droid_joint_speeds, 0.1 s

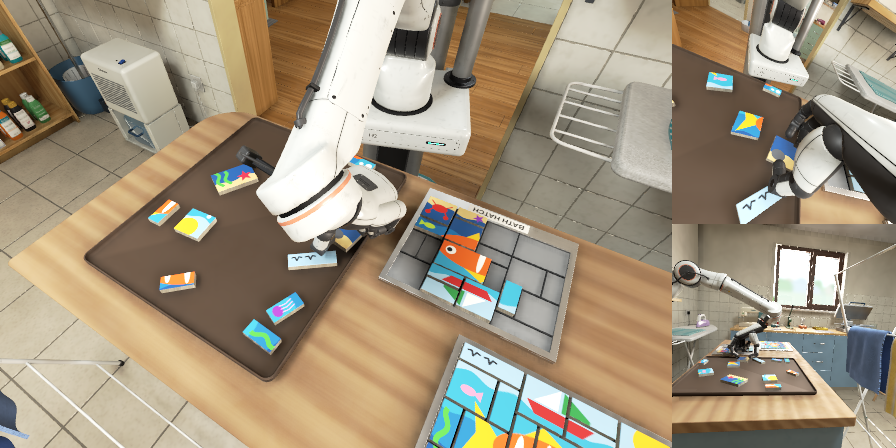R joints 6 41 73 -41 131 159, 561 -60 18, -9 -15 -98, -87 49 1, 31, tips 23 30 157, 23 103 159, 9 62 105, -14 57 94, -31 56 84. Torso joints 414. Base. Camera 951 10 526, -61 -13 -78, -20 98 0

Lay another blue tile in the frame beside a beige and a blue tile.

[0.00, 0.02, 0.03, 0.06, -0.09, 0.06, 0.77, 0.000, 0.000, 0.000, 0.000, 0.000, 0.000, 0.000, 0.000, 0.000, 0.000, 0.000, 0.000, 0.000, 0.000, 0.000, 0.000, 0.000, 0.000, 0.00]
